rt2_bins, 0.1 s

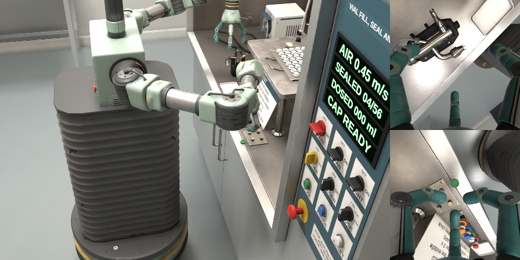R 445 -223 72, 0 0 -100, -50 87 0, 29, tips 0 -23 133, 19 11 132, -20 11 132. L 533 295 146, -7 -23 -97, -28 -93 24, 121, tips 0 68 147, 59 -34 147, -59 -34 147. Base. Camera -28 -1459 1093, 18 76 -62, 98 -22 1

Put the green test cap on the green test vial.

0 128 127 122 128 128 128 202 128 128 128 128 128 128 128 128 128 128 128 128 128 128 128 39 128 128 128 128 128 128 128 128 128 128 128 128
